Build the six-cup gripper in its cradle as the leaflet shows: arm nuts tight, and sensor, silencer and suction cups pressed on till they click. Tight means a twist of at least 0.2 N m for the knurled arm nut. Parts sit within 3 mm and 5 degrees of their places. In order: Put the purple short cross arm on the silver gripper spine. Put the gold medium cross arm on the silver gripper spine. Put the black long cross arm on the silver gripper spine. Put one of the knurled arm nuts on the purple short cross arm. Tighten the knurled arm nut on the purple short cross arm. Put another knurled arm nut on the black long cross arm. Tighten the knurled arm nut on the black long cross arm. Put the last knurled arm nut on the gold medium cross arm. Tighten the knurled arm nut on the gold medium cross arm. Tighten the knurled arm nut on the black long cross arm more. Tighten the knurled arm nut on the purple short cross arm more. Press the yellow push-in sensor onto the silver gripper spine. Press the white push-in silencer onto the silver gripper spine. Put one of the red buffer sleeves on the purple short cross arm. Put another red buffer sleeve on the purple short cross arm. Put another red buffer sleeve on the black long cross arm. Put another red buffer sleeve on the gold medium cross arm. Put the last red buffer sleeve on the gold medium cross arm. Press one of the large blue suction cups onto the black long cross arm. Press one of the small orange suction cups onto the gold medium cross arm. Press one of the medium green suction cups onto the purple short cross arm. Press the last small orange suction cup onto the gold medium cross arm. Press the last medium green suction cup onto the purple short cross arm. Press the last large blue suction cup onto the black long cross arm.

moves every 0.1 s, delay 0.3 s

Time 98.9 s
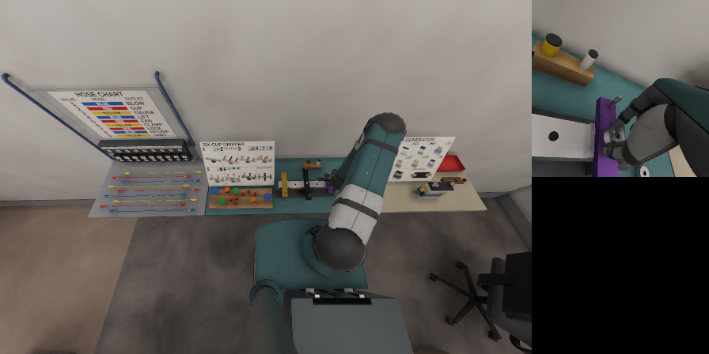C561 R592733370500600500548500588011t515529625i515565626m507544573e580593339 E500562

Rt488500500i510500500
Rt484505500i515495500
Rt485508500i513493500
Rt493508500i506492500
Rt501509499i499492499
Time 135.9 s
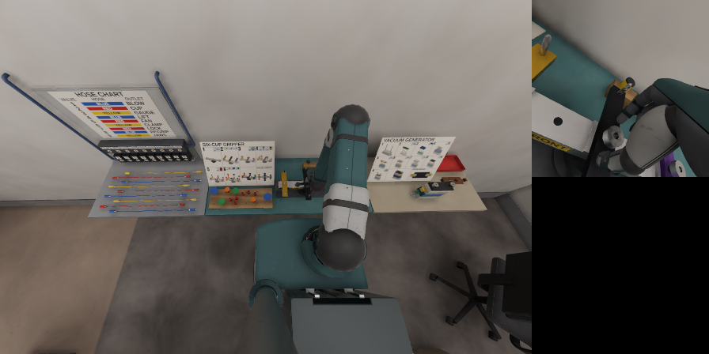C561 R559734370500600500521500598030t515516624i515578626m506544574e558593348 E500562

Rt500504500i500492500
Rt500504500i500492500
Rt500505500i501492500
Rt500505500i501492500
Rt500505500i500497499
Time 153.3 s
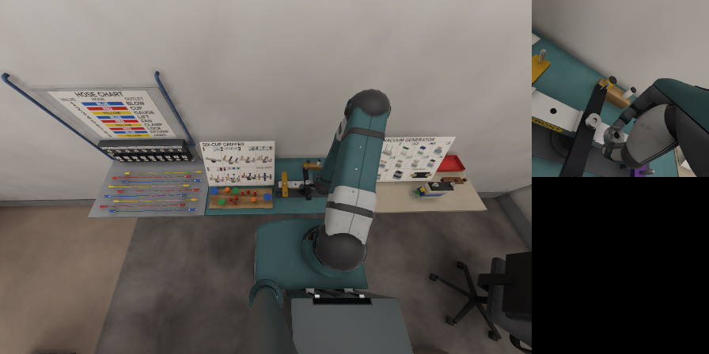C561 R556716360500600500519500598011t515528624i515565626m507545567e556576342 E500562

R448516515501486501500
R457521511500489501500
R468522508500492501500
R482514504
hold
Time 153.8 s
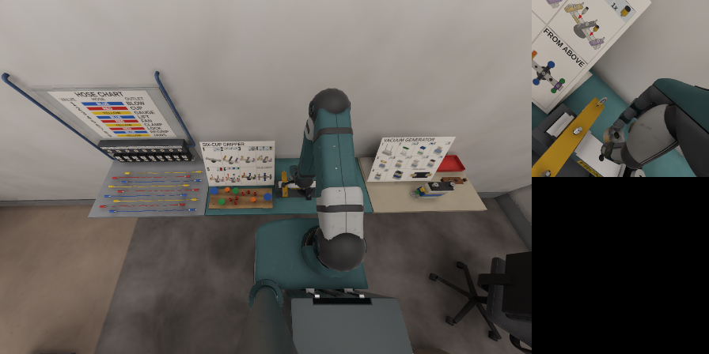C561 R530722368500600500493500600011t515528624i515564626m507545567e535581346 E500562

hold
hold
R500507500
R501514500
R501517500
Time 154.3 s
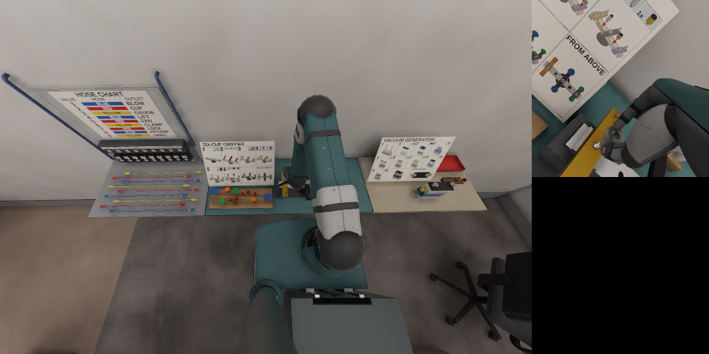C561 R525725369500600500490500599011t515528624i515565626m507545567e531585347 E500562

R501516500
R500510499
R500504500
hold
hold
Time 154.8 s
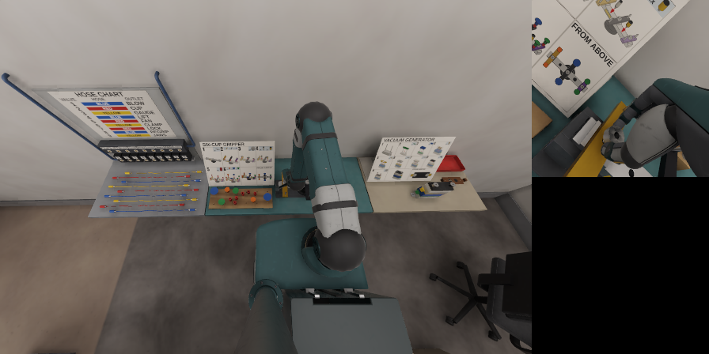C561 R525733369500600500490500599011t515528624i515564625m507545567e531592349 E500562

Rt500502499i500498499
Rt499500500i500500501
Rt500498500i500502500
Rt500496500i500504500
Rt500490500i500512499m500500502
Rt500490500i500512500
Rt500493500m500499505
Rm500499505
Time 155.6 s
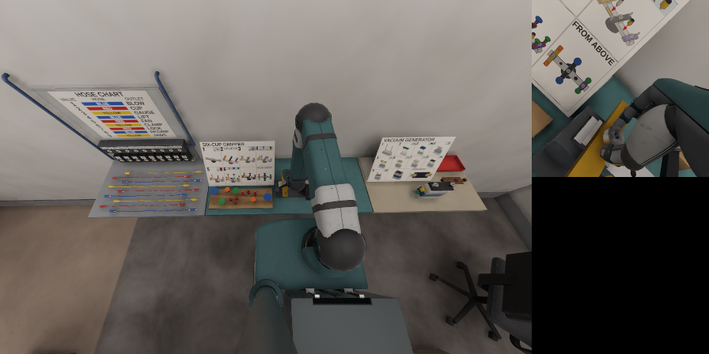C561 R525733369500600500490500599019t515523624i515569625m507545567e531593349 E500562

Rm500499505
hold
R500499500497500499500
R500497501493500499500
R500495501488500499500
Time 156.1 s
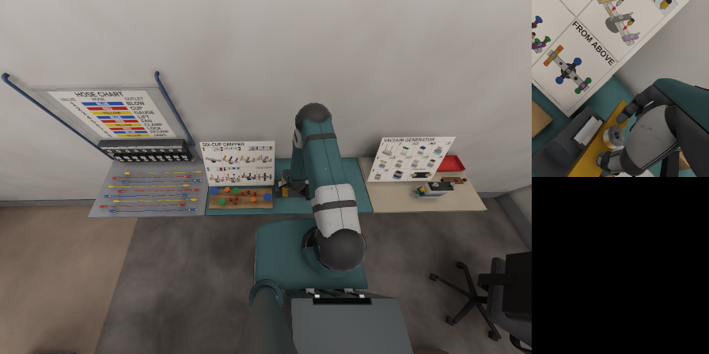C561 R525733369500600500490500599029t515516624i515578625m507543574e531593349 E500562

R500494501484500498500
R499493501483500498500
R499493501483500498500
R500493502484500498500
R500495501486500498500
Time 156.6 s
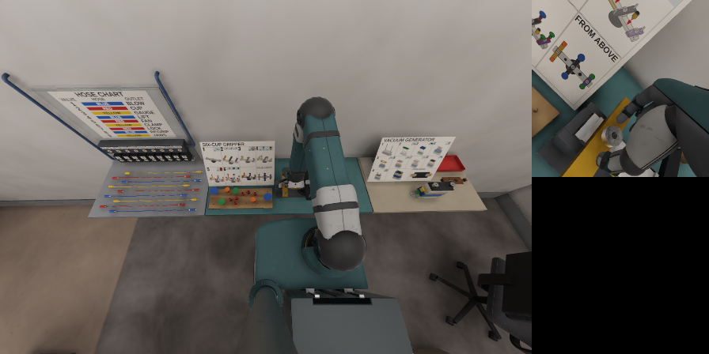C561 R525731368502597478490522597030t515516624i515578625m507543574e531585347 E500562

R502496498490500499500
R507498493496501500500
R510500490499503500500
R511501490500503500500
R511501488500502500500
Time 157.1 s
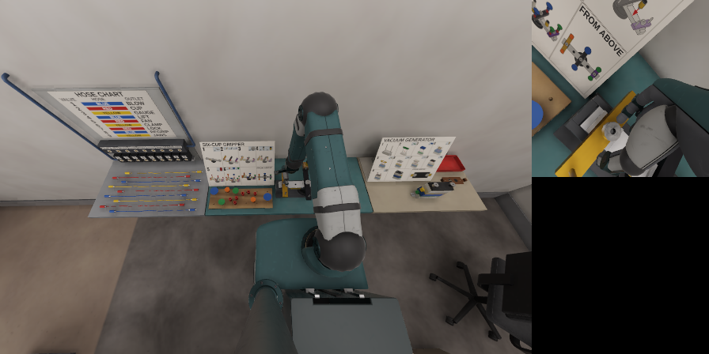C561 R527728367504591458491542590030t515516624i516579626m507543574e533582346 E500562

R510501485499502500500i499495500
R504501484499501500500i500494500
R496500487500499500500
R490500492500497500500i500499500
R487500496500496500500i500501500
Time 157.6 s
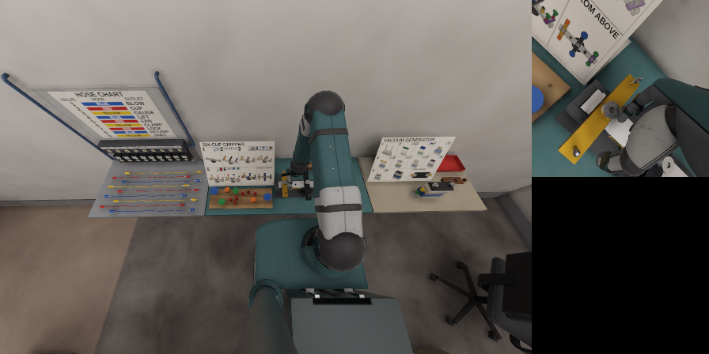C561 R531728361502591458495542590030t515515624i515577626m507543574e535581346 E500562

R487500500500496500500
R487500502500496500500i501504500
R487501506500497500500i501505500
R489501509500497500500i501506500
R491500512
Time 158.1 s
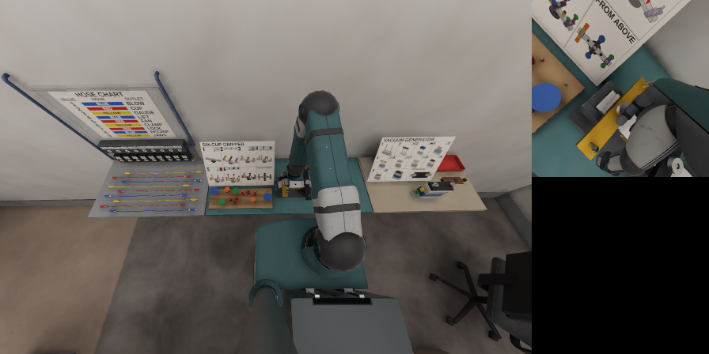C561 R525728359505591458489542590028t515516624i515574625m507543574e530581346 E500562

R492500515500499500500i499508501
R497501515
R506500511501502500500i499499500
R511500505501503500500
R511500501500503500500i500497500
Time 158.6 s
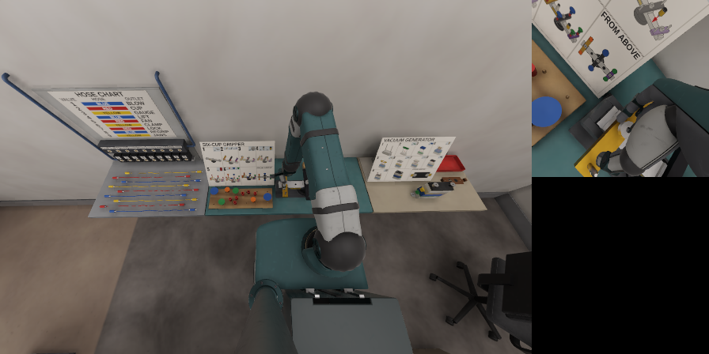C561 R521728365506590458487543589031t515516624i515581626m507543574e528582345 E500562

R511500499500503500500
R511500498500503500500
R512500495500503500500i500496499
R512501492499503500500
R511501489499502500500i500494499
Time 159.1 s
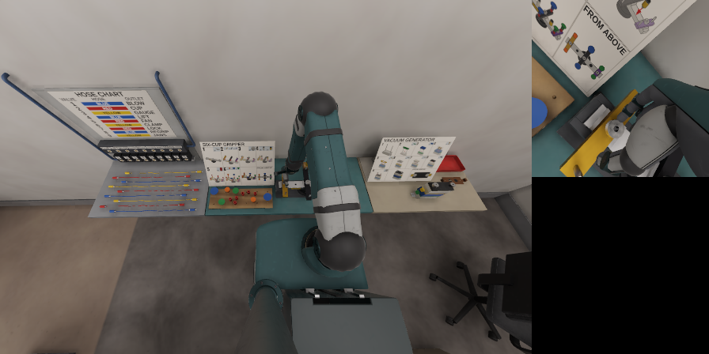C561 R526728366504591458491542590031t515516624i515581626m507543574e532582346 E500562

R510501486499502500500i500493500
R505500484i500492500
R496500486500499500500i501494500
R489500491500497500500i500501500
R487500496500496500500i500503500
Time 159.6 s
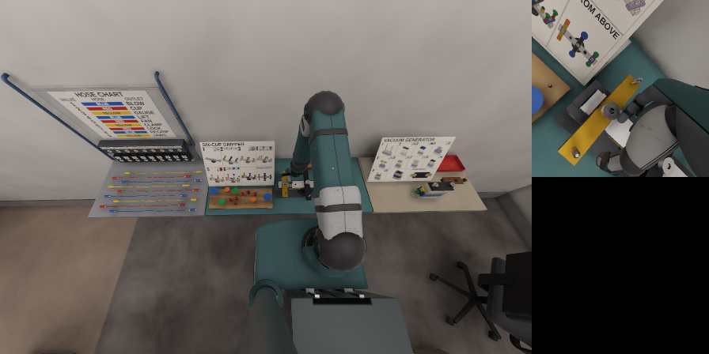C561 R531728361502591458495542590029t515515624i515576625m507543574e535581346 E500562

R488500500500496500500
R488500502500496500500i500504501
R488500505500497500500i500505501
R489501509500497500500i500506501
R490501512i500507500
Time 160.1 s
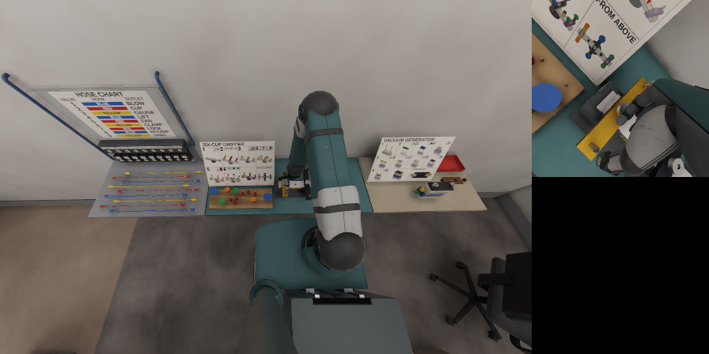C561 R525728359505591458489542590028t515516624i515574625m507543574e530581346 E500562

R492500515500499500500i500508500
R498500515500500500500i500508500
R506500511500502500500i500500501
R511500506500503500500i500497500
R511500502500503500500
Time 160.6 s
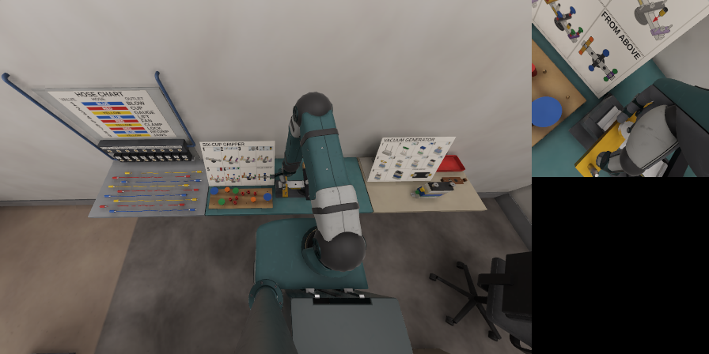C561 R521728364506591458487542590031t515516624i515581625m507543574e528582345 E500562

R510500499500503500500
R511500498500503500500
R512500496500503500500i499496500
R512500493500503500500i499495500
R511500489500502500500i499494500
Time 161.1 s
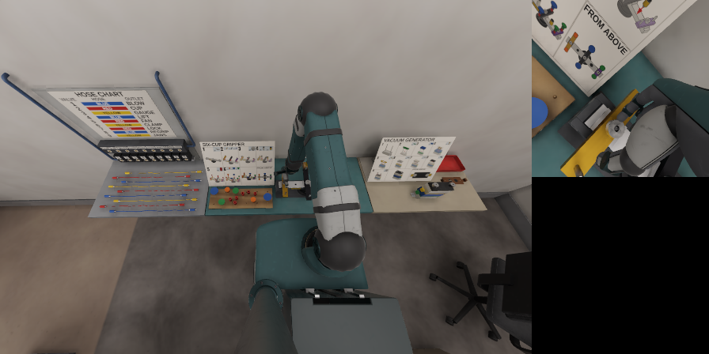C561 R526728366504591458492542590032t515516624i516581625m507543574e532582346 E500562

R510501485500502500500i500493499
R505501484i501492499
R496500486500499500500
R490500491499496500500i500501500
R487500496499496500500i500503501
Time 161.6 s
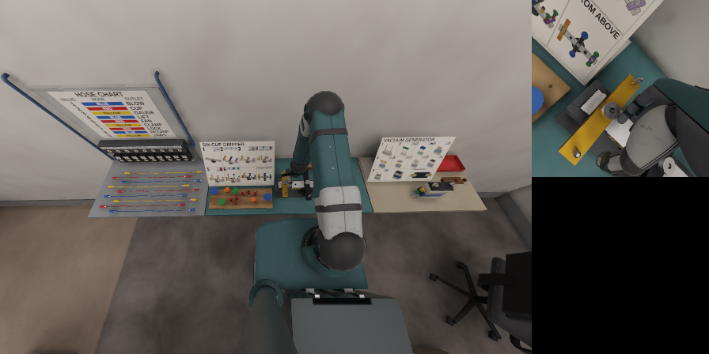C561 R531729361502591458495542591029t515515624i514575625m507543574e535581346 E500562

R487500500500496500500
R488500503500496500500i501504501
R488500506500497500500i501505500
R489501509500498500500i501506500
R491501512500498500500i500507500
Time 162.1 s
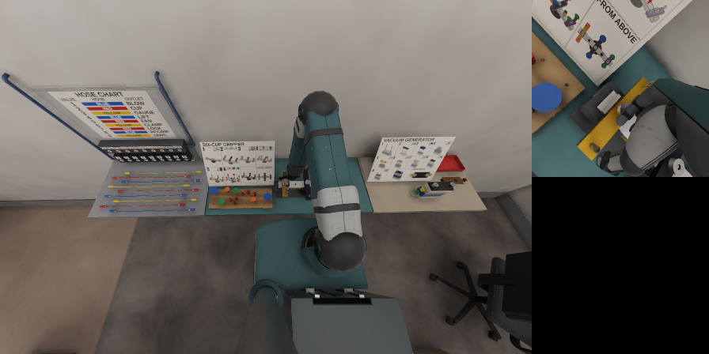C561 R525728359505591458489542590028t515516624i515574625m507543574e530581346 E500562

R492500515i499508501
R498500513
R505500511500502500500i500499500
R510500506500503500500i500497500
R511500502501503500500
